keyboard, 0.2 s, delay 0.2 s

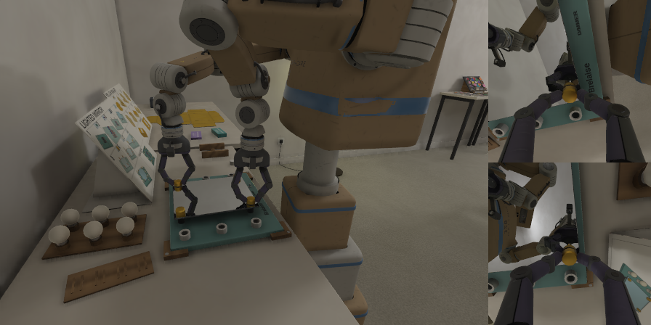R -203 363 702, 0 100 0, -99 0 -11, 18, tips 0 -18 146, 0 17 146. L 22 362 603, 0 100 -1, 100 0 4, 19, tips 0 18 145, 0 -17 146. Base. Camera 425, 0 39 92, 100 -1 0

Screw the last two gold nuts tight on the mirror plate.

R> z2 thumb 0 -10 3 index 0 13 4 L> z2 thumb 0 10 3 index 0 -13 4
